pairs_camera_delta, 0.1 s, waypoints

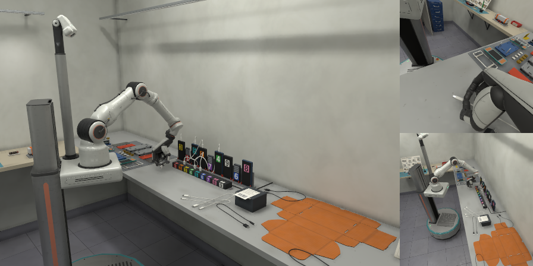R -248 223 2147, 17 98 -12, -92 20 33, 0, tips 24 57 155, 27 76 157, 9 62 91, -14 58 81, -31 59 73. Base. Camera 1538, -1 -97 -24

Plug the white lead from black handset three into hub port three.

position x=-11 y=-118 z=-44 rotation rx=+19.6 ry=+3.5 rz=+14.7 thumb thumb_x=+2 thumb_y=+9 thumb_z=-4 index index_x=+2 index_y=-9 index_z=-5 middle middle_x=+0 middle_y=+2 middle_z=-2 ring ring_x=-1 ring_y=+3 ring_z=-2 little little_x=+0 little_y=+0 little_z=-1 | base forward=+0 left=+0 turn_left=+0.0
